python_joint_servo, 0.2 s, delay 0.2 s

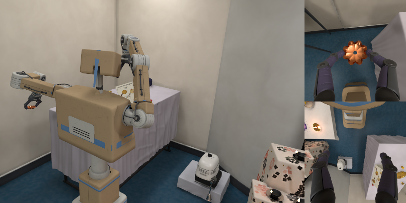R joints 160 -18 -131 48 16 105 157, 281 35 1421, 0 0 -100, 0 100 0, 126, tips 0 -74 146, 0 74 147. L joints 67 131 -77 111 -68 -22 -111, 56 768 1101, 2 59 -81, 100 -4 -1, 55, tips 0 36 146, 0 -36 147. Torso joints 600. Base. Camera -833 -849 1765, 81 49 -33, 54 -84 6
right.servo_j([2.786, -0.314, -2.289, 0.844, 0.286, 1.840, 2.739])
right.gripper.move(0.126)
right.move_thumb(0.000, -0.074, 0.146)
right.move_index(0.000, 0.074, 0.147)
left.servo_j([1.173, 2.289, -1.342, 1.932, -1.190, -0.378, -1.934])
left.gripper.move(0.055)
left.move_thumb(0.000, 0.036, 0.146)
left.move_index(0.000, -0.036, 0.147)
torso.move(0.600)
base.move(0.000, 0.000, 0.000)

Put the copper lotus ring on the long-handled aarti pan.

right.servo_j([2.790, -0.305, -2.292, 0.857, 0.291, 1.836, 2.739])
left.servo_j([1.170, 2.292, -1.334, 1.944, -1.198, -0.379, -1.924])
left.gripper.move(0.040)
left.move_thumb(0.000, 0.031, 0.145)
left.move_index(0.000, -0.028, 0.145)
base.move(0.019, 0.000, 0.000)
